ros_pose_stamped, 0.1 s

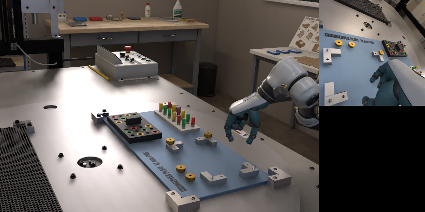R 462 -362 85, 0 0 -100, 25 -97 0, 20, tips 15 22 124, 15 71 125, 6 43 74, -10 40 66, -21 39 59. Base. Camera 1471 -52 533, -82 -47 -33, -51 86 4
pose: {position: {x: 0.4621, y: -0.3621, z: 0.0846}, orientation: {x: -0.992, y: -0.128, z: -0.001, w: 0.001}}
gripper: {position: 0.0203}
thumb: {thumb_x: 0.0150, thumb_y: 0.0218, thumb_z: 0.1242}
index: {index_x: 0.0153, index_y: 0.0711, index_z: 0.1250}
middle: {middle_x: 0.0065, middle_y: 0.0430, middle_z: 0.0738}
ring: {ring_x: -0.0101, ring_y: 0.0403, ring_z: 0.0659}
little: {little_x: -0.0214, little_y: 0.0391, little_z: 0.0594}
base: {forward: 0.0000, left: 0.0000, turn_left: 0.000}

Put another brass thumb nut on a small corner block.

pose: {position: {x: 0.4709, y: -0.3701, z: 0.0828}, orientation: {x: -0.987, y: -0.158, z: -0.001, w: 0.001}}
gripper: {position: 0.0205}
thumb: {thumb_x: 0.0149, thumb_y: 0.0220, thumb_z: 0.1243}
index: {index_x: 0.0154, index_y: 0.0703, index_z: 0.1250}
middle: {middle_x: 0.0065, middle_y: 0.0431, middle_z: 0.0740}
ring: {ring_x: -0.0102, ring_y: 0.0400, ring_z: 0.0655}
little: {little_x: -0.0208, little_y: 0.0390, little_z: 0.0594}
